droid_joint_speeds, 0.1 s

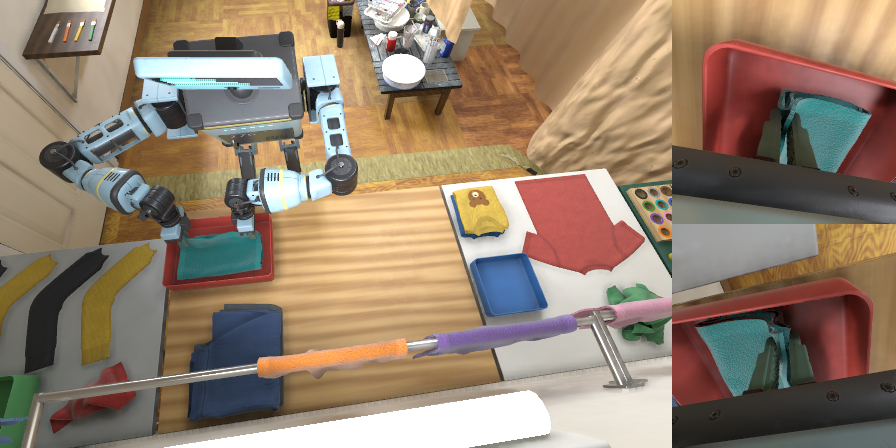R joints 122 64 -93 128 78 -82 -24, 451 -278 827, 19 0 -98, -98 3 -19, 12. L joints 123 6 -94 100 79 -87 4, 457 -54 826, 18 -1 -98, 98 -2 18, 8. Torso joints 319. Base. Camera 940 136 1835, -43 9 -90, 16 99 2

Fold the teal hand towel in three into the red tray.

[-0.06, -0.02, -0.04, -0.02, -0.03, 0.01, 0.01, 0.94, -0.07, 0.00, -0.03, 0.00, -0.03, 0.03, 0.02, 0.96, 0.000, 0.000, 0.000, 0.00]
